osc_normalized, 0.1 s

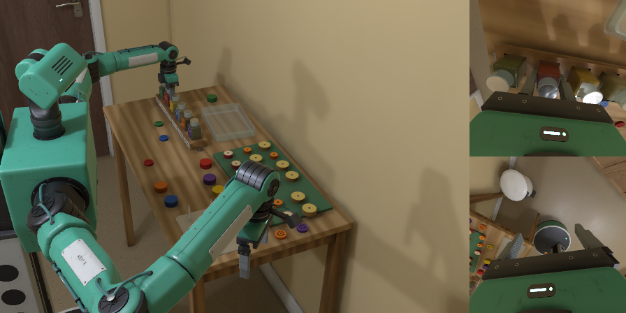R 501 -401 285, 0 0 -100, -56 -83 0, 110. L 437 833 66, 0 1 -100, 21 -98 -1, 44. Base. Camera 263 -1279 1154, 18 81 -55, 98 -21 1

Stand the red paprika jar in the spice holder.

[0.000, 0.000, 0.000, 0.000, 0.000, 0.000, -1.00, 0.001, 0.000, 0.006, -0.003, 0.005, 0.000, 0.43, 0.000, 0.000, 0.000]
